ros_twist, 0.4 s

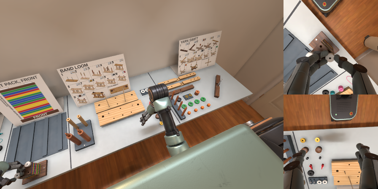R 393 -216 135, 0 0 -100, 0 100 0, 126, tips 0 -75 146, 12 74 147, -12 74 147. L 382 496 101, 0 0 -100, -69 72 0, 13, tips 0 16 145, 12 -14 146, -12 -15 146. Base. Camera 120 -27 787, 56 -23 -80, -38 -92 0

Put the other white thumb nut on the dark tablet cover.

right_twist: {linear: {x: 0.000, y: 0.000, z: 0.000}, angular: {x: 0.00, y: 0.00, z: 0.00}}
right_gripper: {position: 0.126}
right_thumb: {thumb_x: 0.000, thumb_y: 0.000, thumb_z: 0.000}
right_index: {index_x: 0.000, index_y: 0.000, index_z: 0.000}
right_middle: {middle_x: 0.000, middle_y: 0.000, middle_z: 0.000}
left_twist: {linear: {x: 0.003, y: 0.001, z: 0.000}, angular: {x: -0.01, y: 0.00, z: -2.06}}
left_gripper: {position: 0.000}
left_thumb: {thumb_x: 0.000, thumb_y: 0.000, thumb_z: 0.000}
left_index: {index_x: 0.000, index_y: 0.000, index_z: 0.000}
left_middle: {middle_x: 0.000, middle_y: 0.000, middle_z: 0.000}
cmd_vel: {linear: {x: 0.000, y: 0.000}, angular: {z: 0.000}}
